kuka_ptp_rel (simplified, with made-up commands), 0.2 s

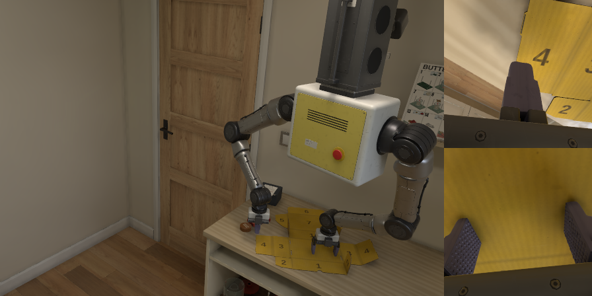R joints 22 2 -98 73 23 -69 45, 191 76 15, 0 0 -100, 71 -71 0, 89. L joints 2 62 -101 113 -9 -52 145, -7 319 76, 0 0 -100, 70 -71 0, 0. Torso joints 761. Base. Camera -1137 -660 1076, 62 69 -38, 76 -65 6

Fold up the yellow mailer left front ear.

R: PTP_REL {A1 0.00, A2 -0.04, A3 0.00, A4 -0.05, A5 0.00, A6 0.02, A7 -0.01}
R: GRIP(89.5)
L: PTP_REL {A1 -2.77, A2 -3.00, A3 0.72, A4 -6.60, A5 -2.99, A6 3.07, A7 2.57}
L: GRIP(0.5)
